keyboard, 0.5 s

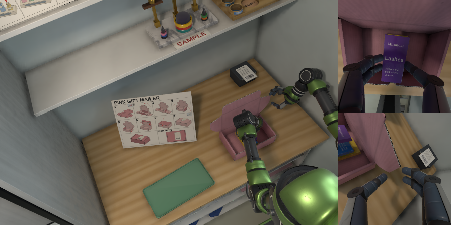R 366 1242 861, -53 74 41, 8 -44 89, 32, tips 0 -25 145, 12 24 147, -12 24 146. L 227 1315 711, -6 99 14, 92 0 39, 43, tips 0 28 145, 12 -32 146, -12 -32 146. Base. Camera 1411, -12 83 55, 99 14 0

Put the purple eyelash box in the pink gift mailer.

L> f25 x15
